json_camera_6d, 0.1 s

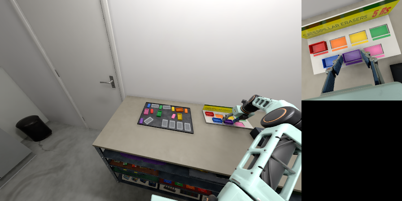R 643 159 820, 6 54 84, 98 12 -15, 71. Base. Camera 666, 0 -80 -60
{"arm": {"position": [0.643, 0.159, 0.820], "rotation": [0.181, -0.834, 0.522, 0.981, 0.118, -0.152], "gripper": 0.071}, "base": [0.000, 0.000, 0.000]}

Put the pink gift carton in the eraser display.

{"arm": {"position": [0.643, 0.156, 0.818], "rotation": [0.181, -0.834, 0.522, 0.981, 0.118, -0.152], "gripper": 0.071}, "base": [0.000, 0.000, 0.000]}
